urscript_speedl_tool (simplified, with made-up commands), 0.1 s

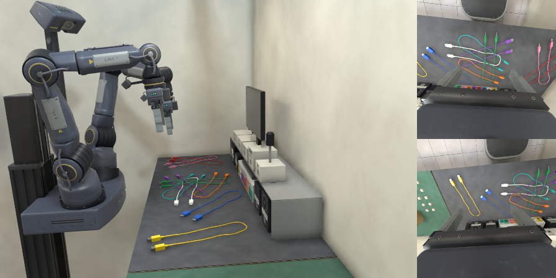R -162 192 1107, 10 100 1, -7 0 100, 110. L -171 266 1423, 9 100 0, -8 0 100, 110. Base. Camera 521, -1 22 98, 100 4 0

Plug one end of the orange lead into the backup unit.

right: speedl(in_tool([-0.079, 0.087, 0.065, 0.00, -0.90, 0.00]), a=5)
right: rq_move(93)
left: speedl(in_tool([-0.084, 0.146, -0.025, 0.00, -0.98, 0.01]), a=5)
left: rq_move(93)
set_base([0.000, 0.000, 0.00])
